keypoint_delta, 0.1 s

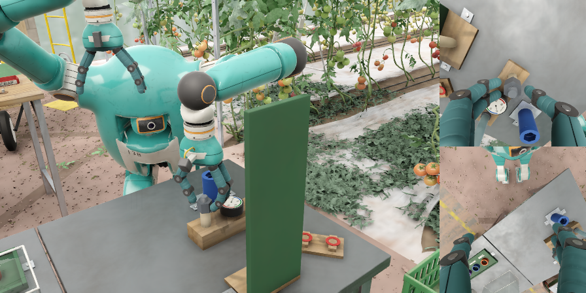R -268 252 902, 0 100 0, 100 0 -1, 126, tips 0 -75 146, 12 74 147, -12 74 147. L -51 442 697, 0 100 0, -91 0 41, 38, tips 0 28 145, 12 -27 146, -12 -27 146. Base. Camera 542, -2 42 91, 100 4 0

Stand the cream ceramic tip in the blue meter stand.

L500500500507500497493500503t500496500i500504500m500504500 B500500500
